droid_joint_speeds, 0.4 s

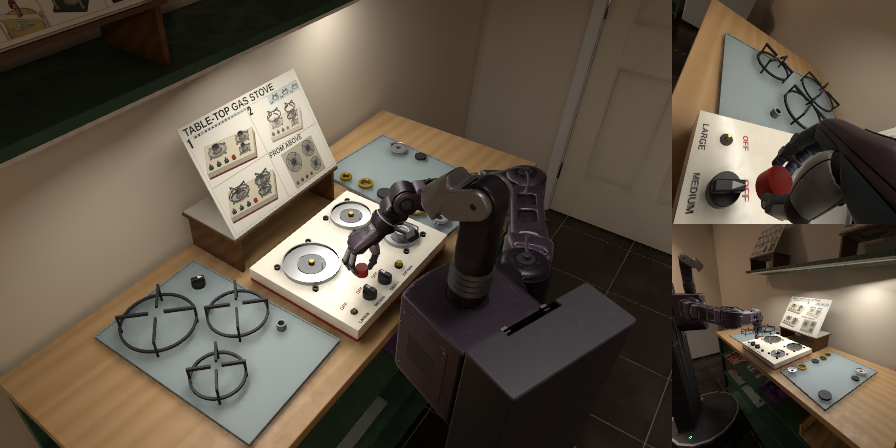R joints 86 53 -94 116 94 -48 -16, 435 -75 922, 1 0 -100, 25 97 0, 24, tips 13 20 104, 20 57 105, 5 57 105, -9 35 47, -18 35 43. Torso joints 632. Base. Camera -372 504 1873, 65 -41 -64, -53 -85 0

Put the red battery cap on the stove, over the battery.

[-0.21, 0.36, 0.24, -0.64, 0.86, -0.62, -1.73, 0.88, 0.000, 0.000, 0.000, 0.000, 0.000, 0.000, 0.000, 0.000, 0.000, 0.000, 0.000, 0.000, 0.000, 0.000, 0.000, 0.000, 0.000, 0.000, 0.000]
